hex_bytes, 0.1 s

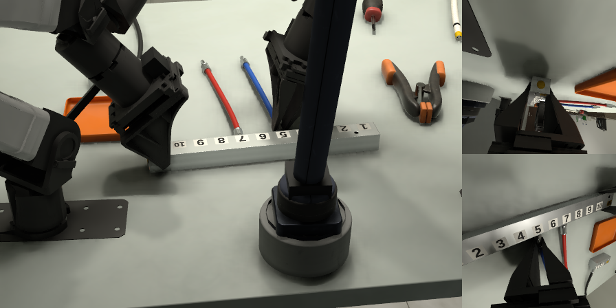R 62 556 858, -40 91 -5, -90 -41 -15, 10. L -95 561 799, 62 78 10, -16 0 99, 30. Camera 578, 0 58 82, 100 1 0

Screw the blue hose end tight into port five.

800812801A5D7FD7FCFEE800800800800800800BC3
